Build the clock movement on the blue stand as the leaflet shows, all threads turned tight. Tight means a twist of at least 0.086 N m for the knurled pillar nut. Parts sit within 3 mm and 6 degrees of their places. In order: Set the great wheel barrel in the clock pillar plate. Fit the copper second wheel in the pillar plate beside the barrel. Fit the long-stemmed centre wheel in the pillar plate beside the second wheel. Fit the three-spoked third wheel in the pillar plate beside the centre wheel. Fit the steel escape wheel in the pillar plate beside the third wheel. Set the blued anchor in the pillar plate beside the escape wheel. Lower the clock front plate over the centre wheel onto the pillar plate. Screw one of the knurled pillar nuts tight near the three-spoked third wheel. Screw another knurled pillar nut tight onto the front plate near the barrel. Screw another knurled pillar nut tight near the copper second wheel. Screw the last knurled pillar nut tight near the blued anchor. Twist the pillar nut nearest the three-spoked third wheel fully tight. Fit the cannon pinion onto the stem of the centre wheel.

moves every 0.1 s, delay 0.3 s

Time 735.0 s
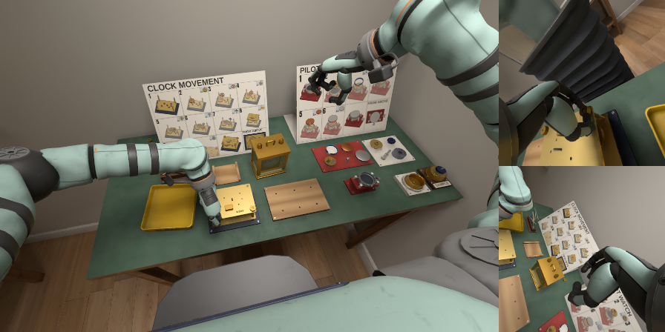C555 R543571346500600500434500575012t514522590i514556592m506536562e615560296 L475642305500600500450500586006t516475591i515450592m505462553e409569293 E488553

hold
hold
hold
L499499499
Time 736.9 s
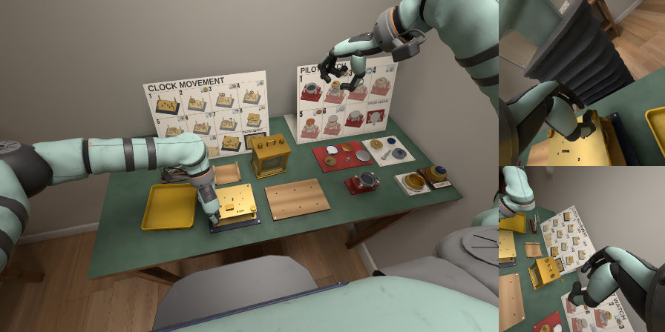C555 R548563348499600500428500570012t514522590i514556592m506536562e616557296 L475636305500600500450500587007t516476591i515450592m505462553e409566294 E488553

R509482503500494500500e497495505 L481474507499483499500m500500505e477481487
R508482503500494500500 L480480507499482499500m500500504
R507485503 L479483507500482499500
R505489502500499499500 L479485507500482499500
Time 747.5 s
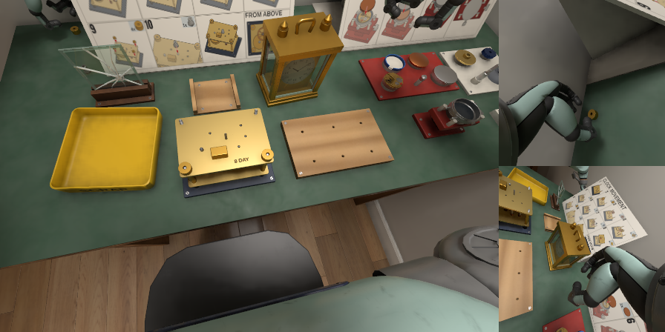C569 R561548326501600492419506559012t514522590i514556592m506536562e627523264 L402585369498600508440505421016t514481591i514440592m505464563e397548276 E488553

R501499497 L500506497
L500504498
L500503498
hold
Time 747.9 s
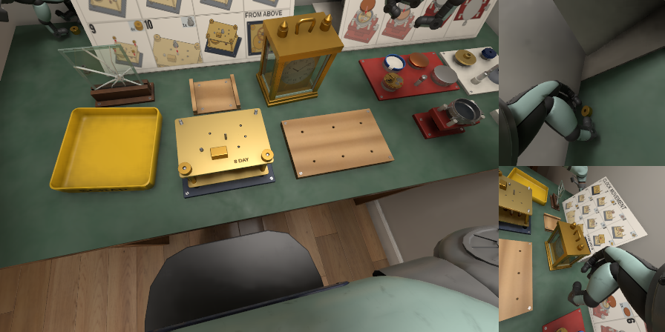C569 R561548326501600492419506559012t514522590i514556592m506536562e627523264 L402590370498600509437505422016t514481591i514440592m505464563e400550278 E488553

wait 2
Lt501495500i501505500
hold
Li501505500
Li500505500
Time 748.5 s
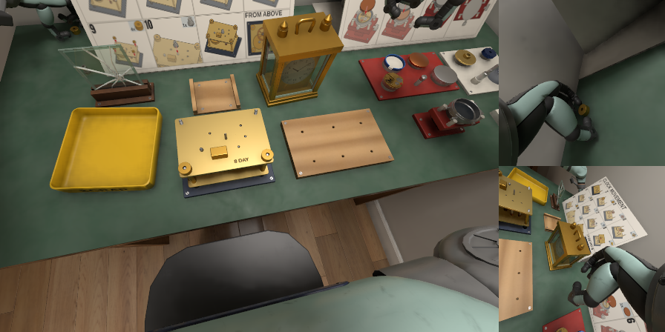C569 R561548326501600492419506559012t514522590i514556592m506536562e627523264 L402592370498600509437505422016t514481591i514440592m505464563e400551278 E488553

Li500505500
Lt500498500i501505500
Li500501500
Lt499499499i500502499m500500499
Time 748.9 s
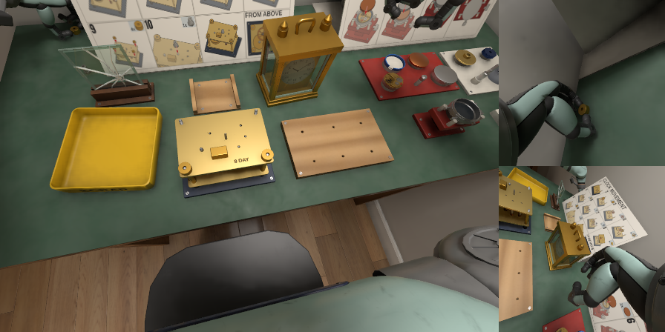C569 R561548326501600492419506559012t514522590i514556592m506536562e627523264 L402592370498600509437505422009t515476591i515446592m505464563e400551278 E488553

Lt500497498i501504498m500500498
Lt500496498i501505497m500500497
Lt501495498i501506497m500500497
Lt501494498m500500497
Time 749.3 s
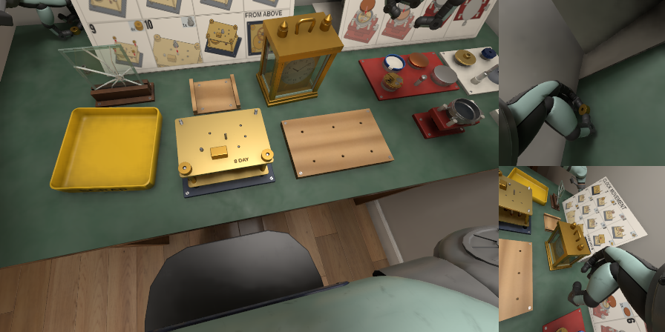C569 R561548326501600492419506559012t514522590i514556592m506536562e627523264 L402592370498600509437505422007t515476591i515448592m505464562e400551278 E488553

Lm500500497
Li501506498
Lm500500497
hold
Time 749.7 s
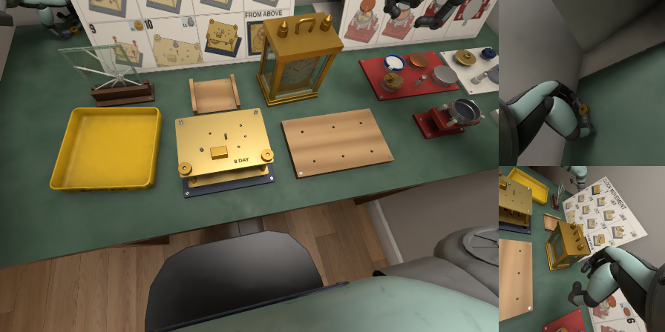C569 R561548326501600492419506559012t514522590i514556592m506536562e627523264 L402592370498600509437505422005t515475590i515450591m505464559e400551278 E488553

Lm500500497
L501498497
hold
hold
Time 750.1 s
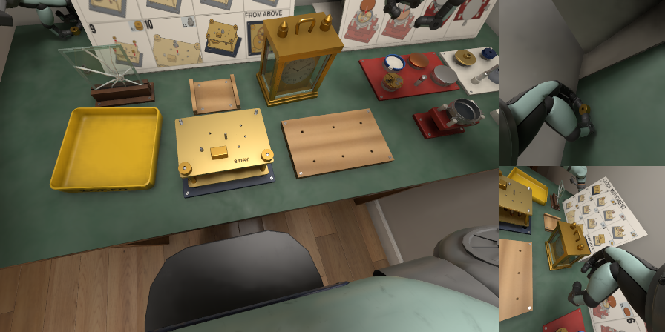C569 R561548326501600492419506559012t514522590i514556592m506536562e627523264 L402592370498600509437505422005t515475590i515450591m505464556e400551278 E488553

Lm500499499
hold
L501497497
L501492497
L500485497
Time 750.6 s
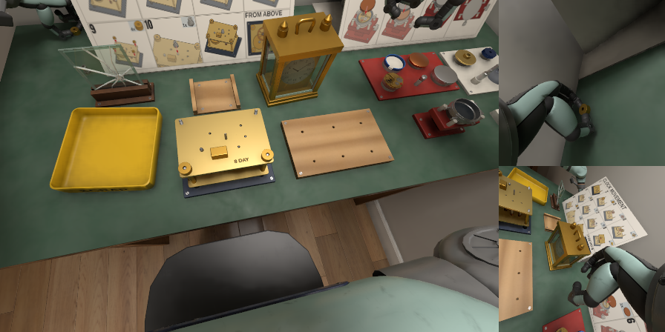C569 R561548326501600492419506559012t514522590i514556592m506536562e627523264 L402592370498600509437505422005t515475590i515450592m505463553e400551278 E488553

L501476493
L501471488e488487491
L500473476
L500478463
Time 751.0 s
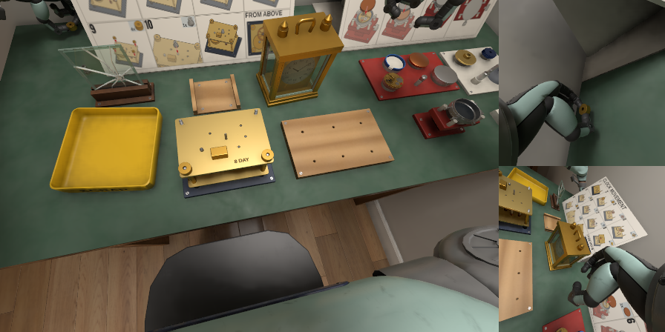C569 R561548326501600492419506559012t514522590i514556592m506536562e627522264 L402588369498600509437505422005t515475590i515450592m505463553e399550278 E488553

L499485453
L500488449
L502490448
L503491448
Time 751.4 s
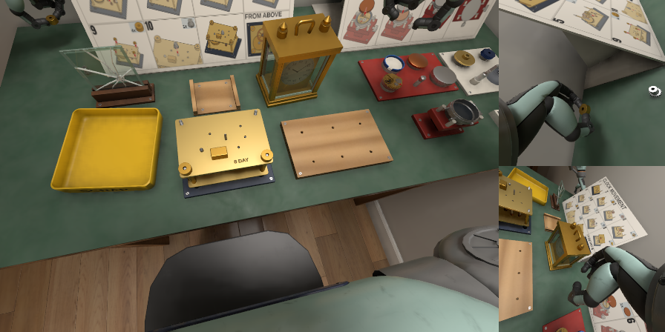C569 R561549326501600492419506559012t514522590i514556592m506536562e627523264 L402578358497600509437505422005t515475590i515450592m505463553e387546268 E488553

L506492449
L508493450e486479457
L510494452e491476461
L512494454e495479463
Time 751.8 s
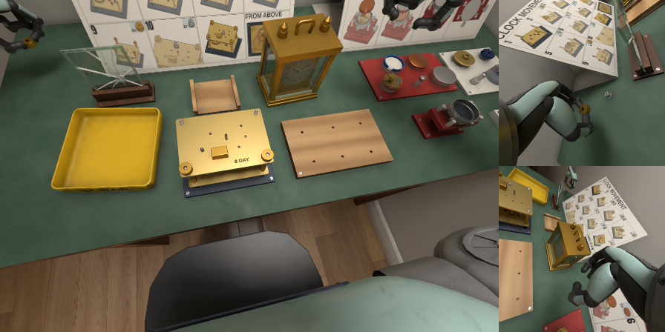C569 R561549326501600492419506559012t514522590i514556592m506536562e627523264 L403574339497600509437506422005t515475590i515450592m505463553e374543247 E488553

L511495461
L509496468
L507496475
L505497481
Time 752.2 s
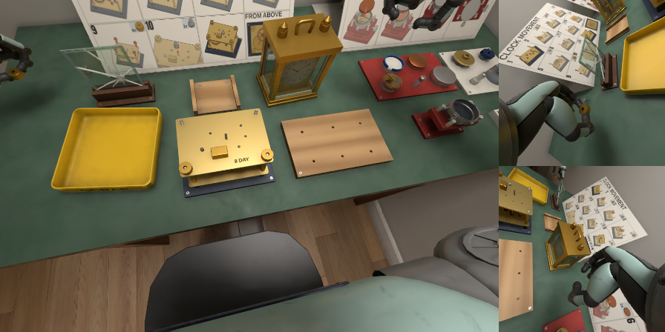C569 R561549326501600492419506559012t514522590i514556592m506536562e627523264 L407572318497600509437506422005t515475590i515450592m505463553e369533228 E488553

L503498489
hold
hold
hold
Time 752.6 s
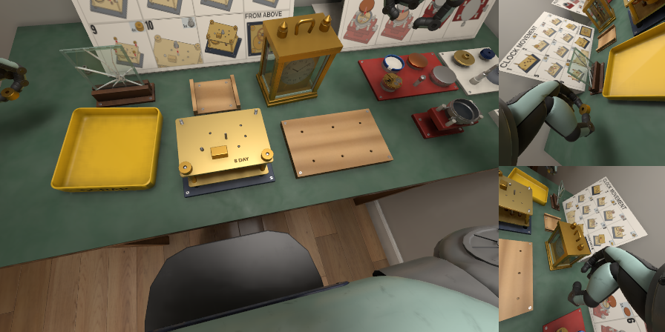C569 R561549326501600492419506559012t514522590i514556592m506536562e627523265 L410571306498600509437506422005t515475590i515450592m505463553e370525217 E488553

hold
hold
L499498500
hold
hold
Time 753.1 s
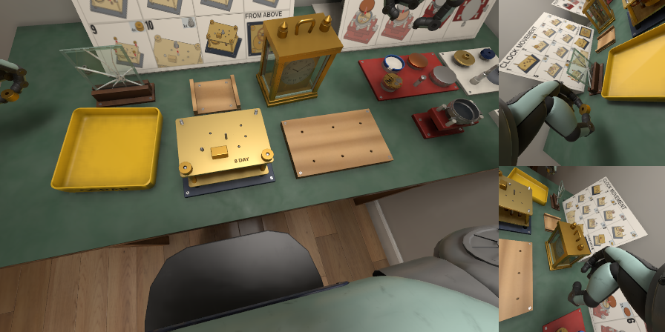C569 R561549326501600492419506559012t514522590i514556592m506536562e627523264 L410571306498600509437505422005t515475590i515450592m505463553e370524217 E488553

hold
R501496497 L500496498
R501490497e501497501 L500490498e499498501
R502483496501500500500e501493502 L501483498e499494501
R502477496e501491503 L501476497501500500500e499491501
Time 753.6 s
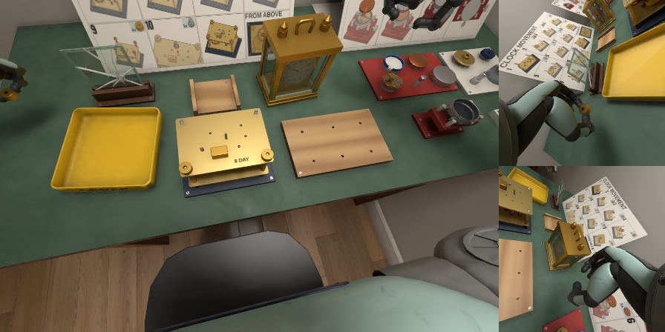C569 R561549326501600492419506559012t514522590i514556592m506536562e627523264 L410571306498600509437505422005t515475590i515450592m505463553e370524217 E488553

R501474497e499491506 L500473497e498492502
R501474498e499489506 L500474499e499491503
R500477499e499487504 L500477500e500490503
R500482500e499487503 L500482499e500491503
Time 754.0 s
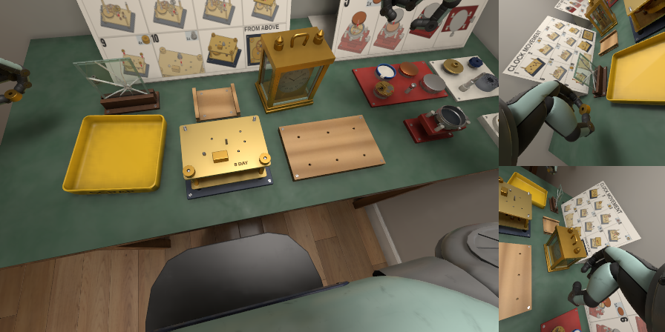C567 R561548329501600493419505559012t514522590i514556592m506536562e627526268 L409571309498600509437506422005t515475590i515450592m505463553e369527219 E488553

R500481499e499486502 L500481499e500490502
R500478499e498484502 L500478499e501487503
R500479499e498483502 L500479499e501488503
R500480499e498483501 L500480499e502488503
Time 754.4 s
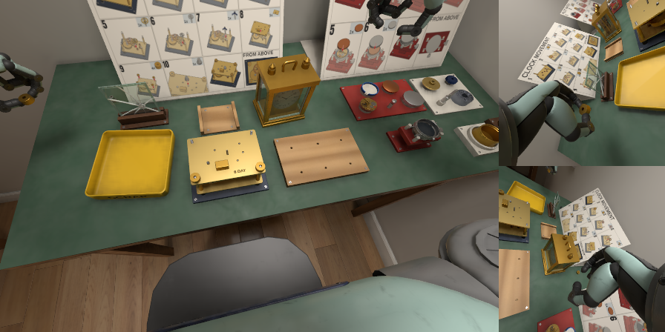C564 R559550335501600493419505558012t514522590i514556592m506536562e625531276 L408572315498600509437506422005t515475590i515450592m505463553e368534225 E488553

R500479500e498481501 L500479499e502486503
R501479500e497480501 L500478500e503486503
R500481500e498481501 L500481500e502487503
R500486500500500500500e498483500 L500486500e503489502
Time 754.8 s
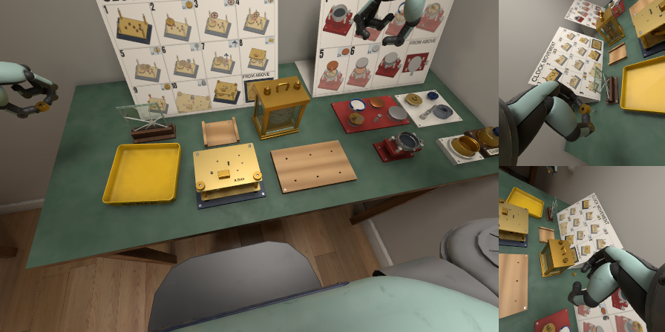C562 R558552341501600493419505558012t514522590i514556592m506536562e623534282 L407575321498600509438506422005t515475590i515450592m505463553e367539231 E488553

R500492500e498489501 L500493500499500500500
R500497500
hold
R500498500500500500500
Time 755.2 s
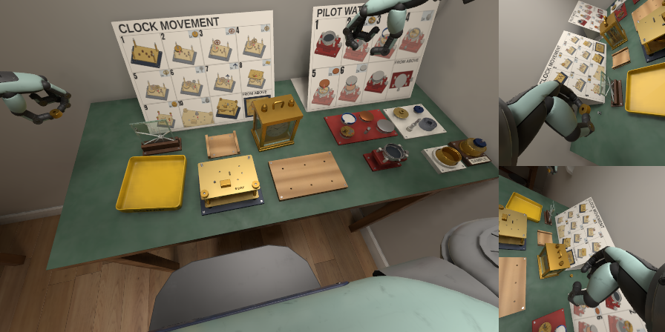C559 R557556347502600493419506558012t514522590i514556592m506536562e621537287 L405578326498600509438506422005t515475590i515450592m505463553e367544237 E488553

hold
hold
R501497497 L510501496
L522505495
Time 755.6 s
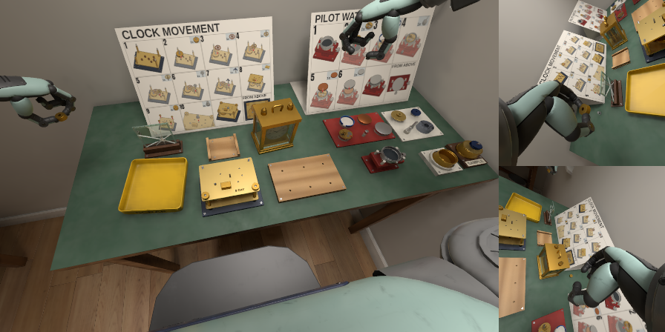C559 R557557348501600492419506558012t514522590i514556592m506536562e621537288 L405580327498600508438505422005t515475590i515450592m505463553e367545238 E488553

L533509495
L542512494
L548513493500500499500
L550514492
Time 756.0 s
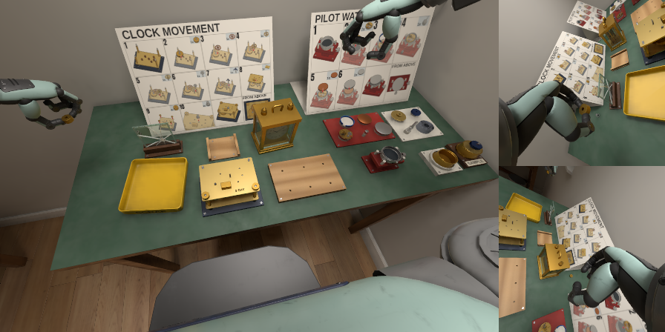C559 R557557348502600492419506558012t514522590i514556592m506536562e621537287 L408581326498600508438505422005t515475590i515450592m505463553e367546238 E488553

L550515491
L550515491499500499500
L550515492
L550515492
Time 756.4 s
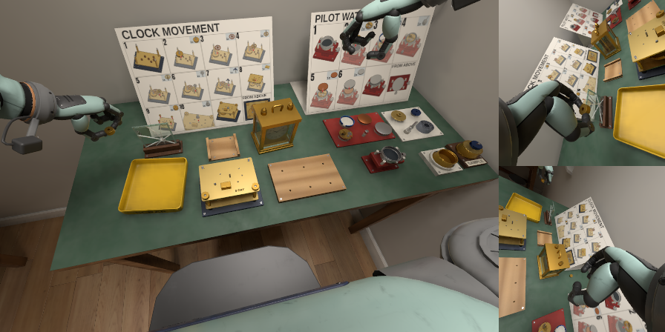C559 R557557348502600492419506558012t514522590i514556592m506536562e621537287 L430588323498600508438505422005t515475590i515450592m505463553e369551246 E488553

L549516492500500499500e523527532
L547516492
L540515493
L530513494t502494498
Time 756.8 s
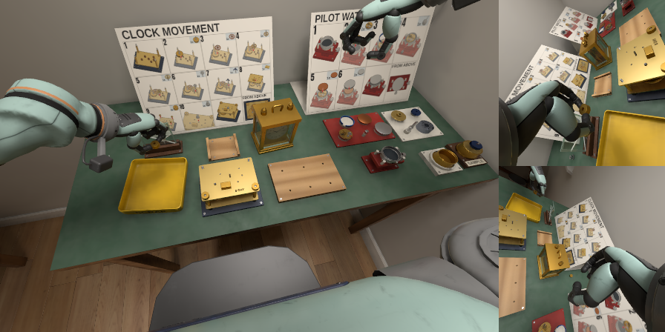C559 R557557348502600492419506558012t514522590i514556592m506536562e621537287 L452595320499600507438505422005t515475590i515450592m505463553e376559259 E488553

L520513495
L511513497
L504511498
L500508498500500499500
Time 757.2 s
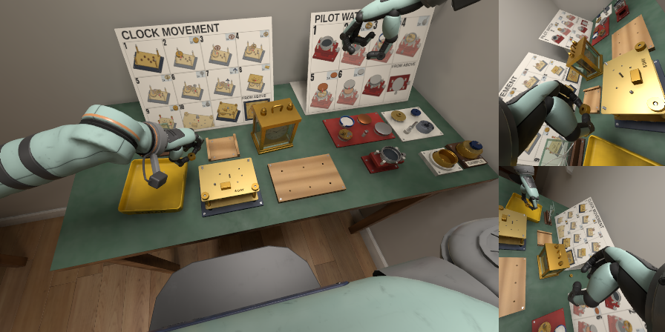C559 R557557348501600492419506558012t514522590i514556592m506536562e620537287 L469603317499600507438505422006t515475590i515450592m505463553e386569270 E488553

L500504499
L499501499
L499500499
hold
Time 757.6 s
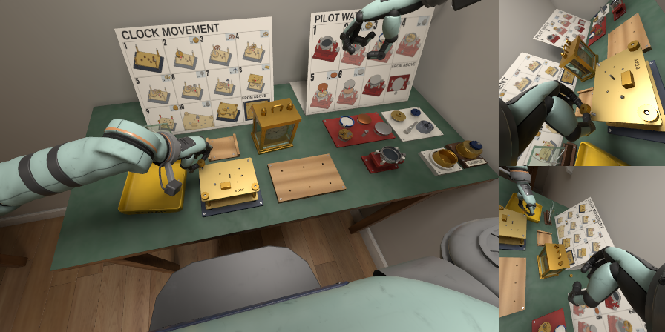C559 R557557348501600492419506558012t514522590i514556592m506536562e621537287 L472608317499600507438505422006t516475590i515450592m505463553e388574271 E488553

hold
hold
hold
L499500499500500501500
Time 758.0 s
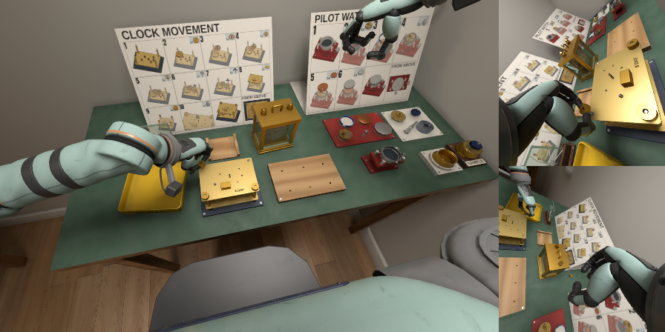C559 R557557348501600492419506558012t514522590i514556592m506536562e621537287 L472609317500600507438505422006t516475590i515450592m505463553e388575270 E488553

L499503499500500502500
L499504499
L499504499
L499503499
L499502499500501500500
L500500499500509500500
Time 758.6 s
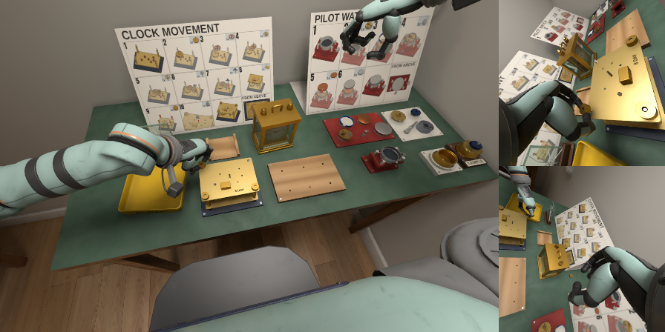C559 R557557348501600492419506558012t514522590i514556592m506536562e621537287 L472610317498600507438504422006t516475590i515450592m505463553e389575271 E488553

L500499499500519500500
L501499500500533500500
L502499500500545500500e499487506
L502498500500550500500
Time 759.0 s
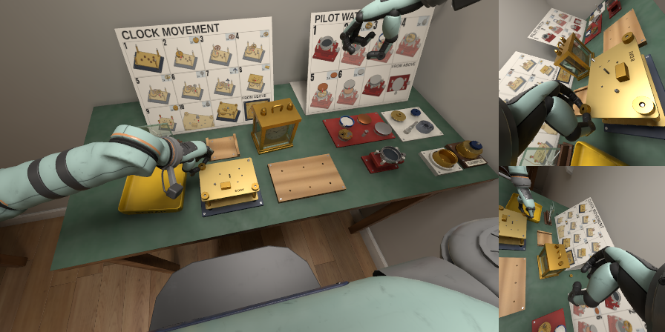C559 R557557348501600492419506558012t514522590i514556592m506536562e621537287 L472612317498600507434504425006t516475591i515450592m505463553e388575270 E488553

L502498499500551499500t499494498
L502498499500546499500
L502498499500538499500
L501498498500522500500
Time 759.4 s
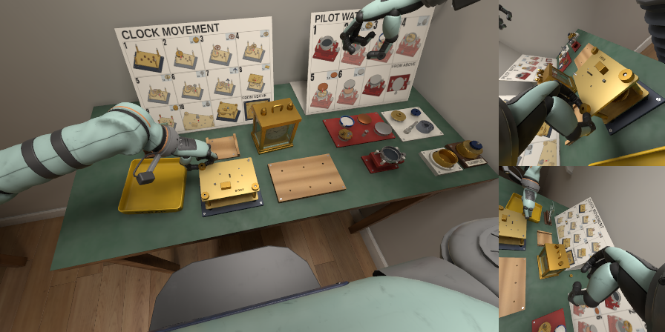C559 R557557348501600492419506558012t514522590i514556592m506536562e621537287 L473612317502600506403503477005t517474590i515450592m505463553e388570272 E488553

L500498498500508500500
hold
hold
Lt500496498i501504498
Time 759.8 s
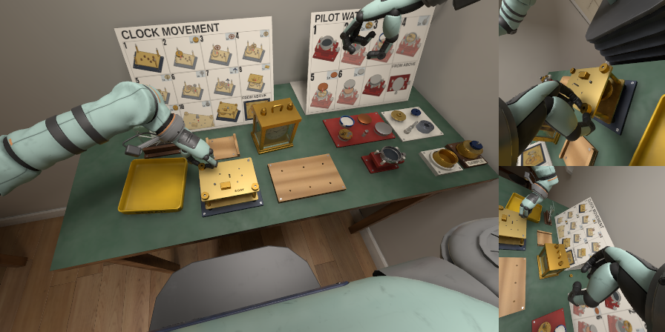C559 R557557348501600492419506558012t514522590i514556592m506536562e621537287 L474612317506600504405505530005t516474591i515451592m505463553e394569279 E488553

Lt500499499i500502499
Lt500501500i500499500
Lt500501500i500499500
Lt500502500i500498500
Lt500503500i500498500
Lt499505501i499496500
Lt499503500i499495500m500500501
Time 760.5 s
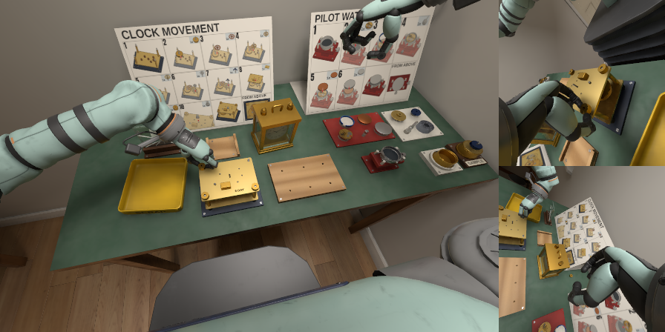C559 R557557348501600492419506558012t514522590i514556592m506536562e621537287 L474612317506600503405505532008t516476591i515449592m505463553e395569279 E488553

Lt499500500m500501505
Lt499498499m500502506
L498499498m500501506
L493498496498499503500m500500505
L488497494497498506500
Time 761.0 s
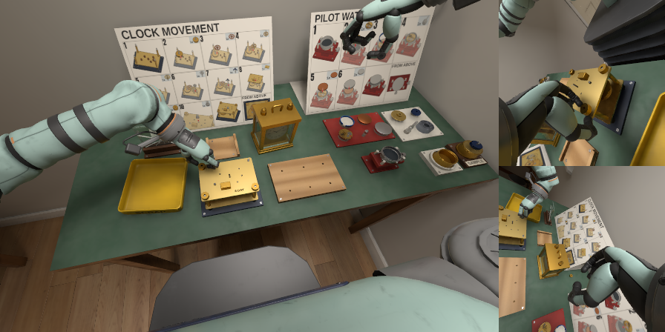C559 R557557348501600492419506558012t514522590i514556592m506536562e621537287 L474612317506600503405505532014t515480591i514444592m505463554e395569279 E488553

L488498493497498504500m500499502
L493499492499498502500
L507499490500498501500i501504498
L520499490500498500500i501505498
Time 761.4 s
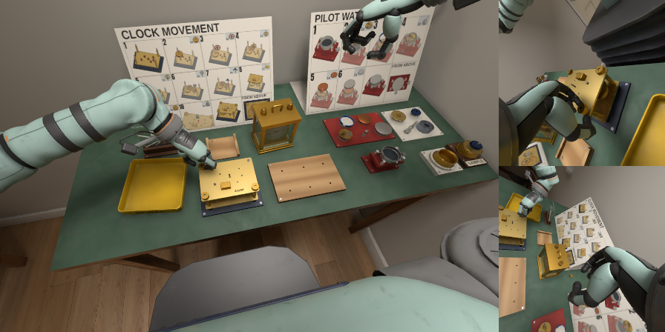C559 R557557348501600492419506558012t514522590i514556592m506536562e621537287 L471612316501600501405501530013t515478590i514441593m505464561e394567279 E488553

L516499497500498499500i500502499
L506499504500498499500i500500501
L501498508500498500500i500499501
L501498510500498500500t496498500i500499500
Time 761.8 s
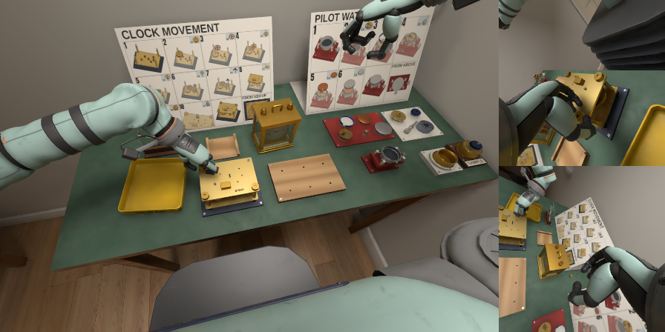C559 R557557348502600492419506558012t514522590i514556592m506536562e621537287 L474612313499600500404499527012t515478590i514443591m505463562e394567279 E488553

L504499511500498500500
L506499511t492497499
L499500506500499500500
L489499499500498500500t494494497
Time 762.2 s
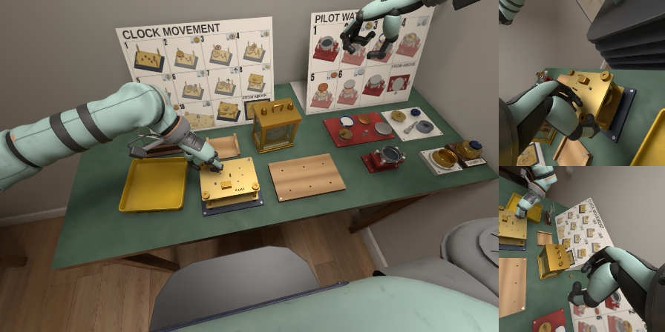C559 R557557348502600493419506558012t514522590i514556592m506536562e621537288 L476612315500600500403500524014t521480591i514443592m505463562e396567281 E488553

L485498493500498500500t498497498
L486498490501498500500t501500500
L489499490501498500500t503501501
L494499492500498500500i500502500
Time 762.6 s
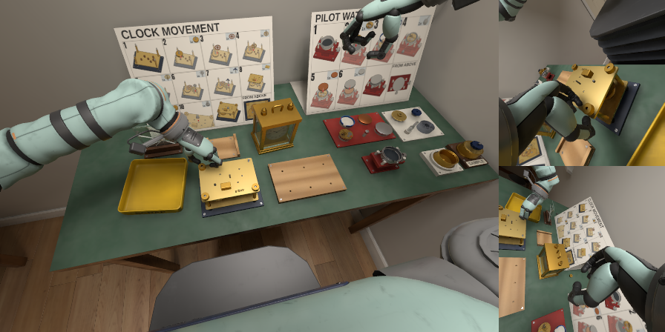C559 R557557348501600492419506558012t514522590i514556592m506536562e620537286 L474612317500600500402500521012t513478590i514443591m505463562e395567279 E488553

L509499493499498500500t501501500
L521499493500498500500i500504499
L517499498500498500500i500501500
L505499504500498500500
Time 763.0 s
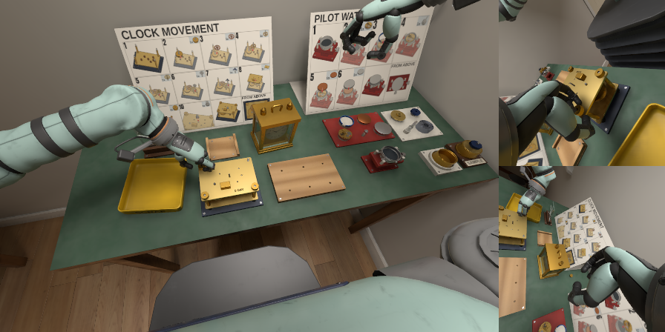C559 R557557348501600492419506558012t514522590i514556592m506536562e620537287 L470612314500600500402500518013t514477591i514441592m505463562e391567277 E488553

L500498508500498500500
L500498510500498500500t497498500
L503499512
L504499512500498500500t494497499
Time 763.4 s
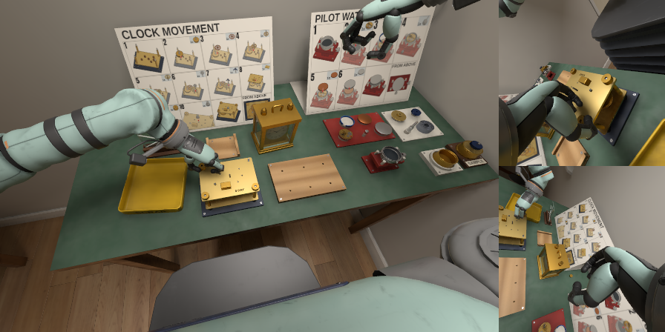C559 R557557348501600492419506558012t514522590i514556592m506536562e621537287 L476612313500600500401500515013t517479591i514443592m505463562e394567279 E488553

L497500507t490495498
L489500499500498500500t492494497
L487499492501498500500
L488498489501498500500t501500500
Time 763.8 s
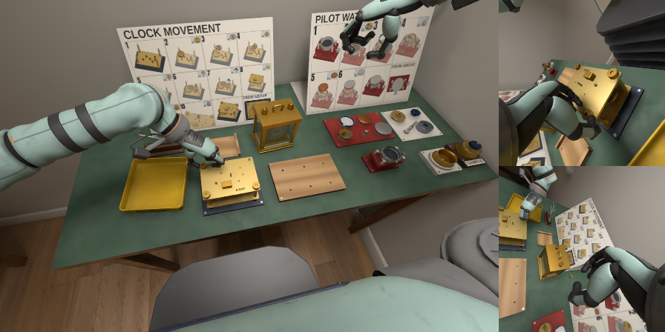C559 R557557348502600493419506558012t514522590i514556592m506536562e621537288 L477612318500600500401500512016t519482592i514443592m505463562e396567281 E488553

L490498489
L494499491500498500500t503502501
L509499493i501504498
L522499495500498500500
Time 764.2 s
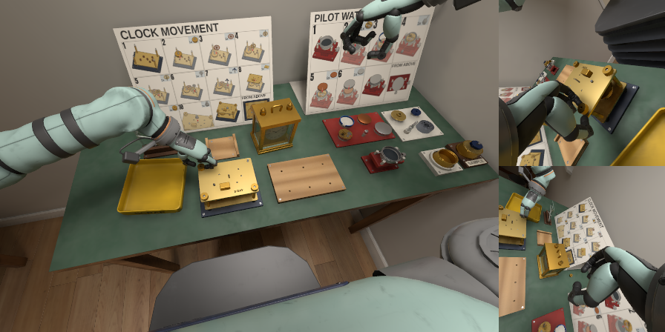C559 R557557347501600492419505558012t514522590i514556592m506536562e620537287 L471612315500600500400500509011t511476590i514442592m505463562e390567276 E488553

L517499500500498500500
L504499505500498500500
L499498508500498499500t499498499
L499498510500498499500t497497499
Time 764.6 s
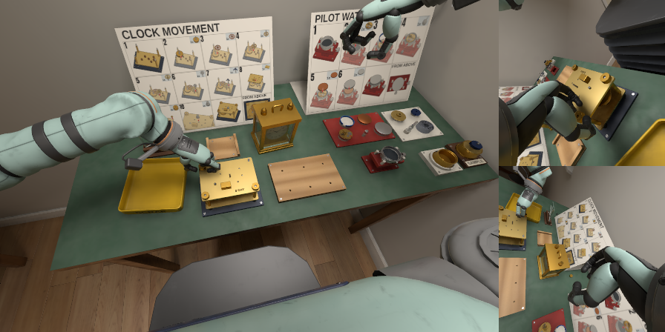C559 R557557348502600492419506558012t514522590i514556592m506536562e621537287 L475612313500600500400500506012t514478591i514443591m505463562e392567277 E488553

L501499512500498500500i500500501
L503499512500498500500t494496499
L497500506500498500500t493494497
L490499497t494493497
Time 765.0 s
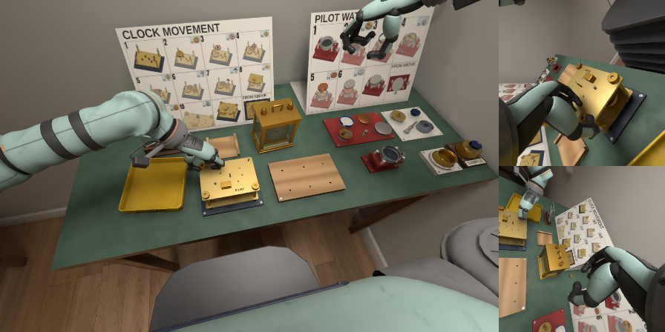C559 R557557348502600493419506558012t514522590i514556592m506536562e621537288 L476612316500600500400500503015t520481591i515444591m505463562e393568279 E488553

L487498491500498500500
L488498487500498500500t500500501
L490498488500498500500t502502501
L495499491500498500500i500501499
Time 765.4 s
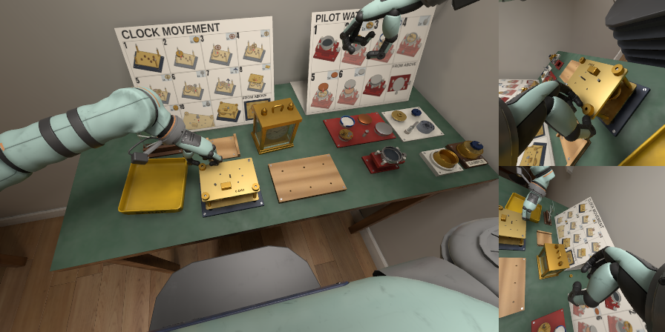C559 R557557348502600492419506558012t514522590i514556592m506536562e621537287 L475612318500600500400500500012t514478590i515444592m505463562e392567277 E488553

L510500495500498500500i500504498
L523499498500498500500
L517498502500498500500
L504499505500498500500
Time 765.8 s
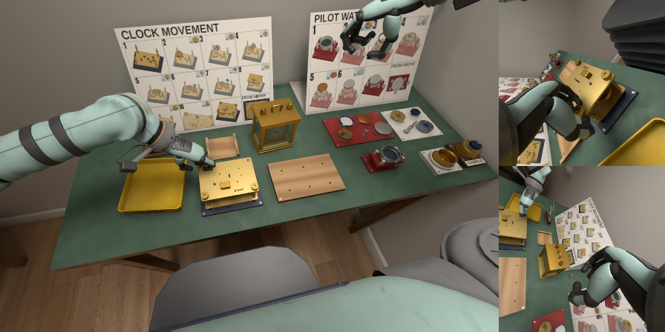C559 R557557348501600492419505558012t514522590i514556592m506536562e620537287 L470612314500600500400500497013t513477590i514440593m505463562e387567274 E488553

L497499508500498500500i500499500
L497499510500498500500
L499499513501498500500t495498499
L501499513t494497499
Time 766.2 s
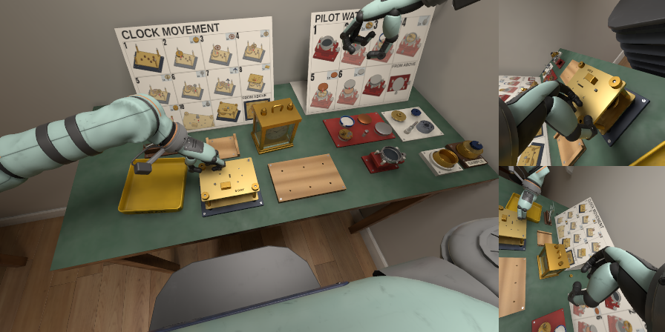C559 R557557348501600492419506558012t514522590i514556592m506536562e621537287 L477612314500600500400500494013t517480591i514444591m505463562e391567277 E488553

L495500507500498500500t490496498
L490500498t490494497
L489498490500498500500
L490498486t500499500
